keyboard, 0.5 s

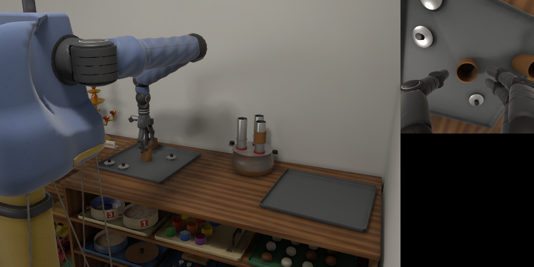R -298 733 1953, 0 100 1, 21 0 98, 80, tips 0 -52 177, 15 50 178, -15 50 178. Base. Camera 823, 0 32 95, 100 1 0

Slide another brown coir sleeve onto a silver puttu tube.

> d1 f18 s1 x9 thumb 0 5 -1 index 0 -5 -2 middle 0 -5 -2
